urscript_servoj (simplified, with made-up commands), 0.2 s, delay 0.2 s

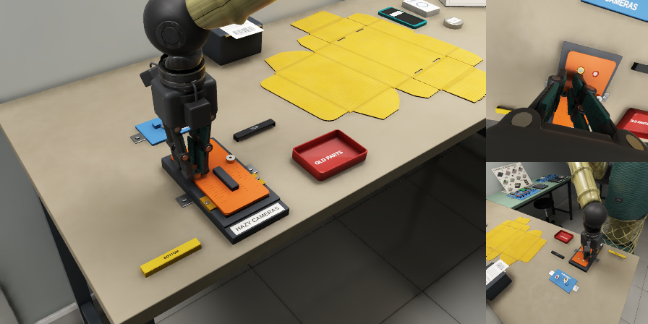R joints 128 2 44 88 -42 -58 52, 755 116 50, 0 -1 -100, 6 -100 1, 14. Torso joints 470. Base. Camera 205 328 536, 67 -37 -64, -48 -88 1
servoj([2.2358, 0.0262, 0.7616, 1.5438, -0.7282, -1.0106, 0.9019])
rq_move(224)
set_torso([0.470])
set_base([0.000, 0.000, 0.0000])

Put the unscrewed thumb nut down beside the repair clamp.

servoj([2.1398, 0.0989, 0.9181, 1.5466, -0.9100, -1.1039, 0.1727])
rq_move(235)
set_base([0.000, 0.000, -0.0003])
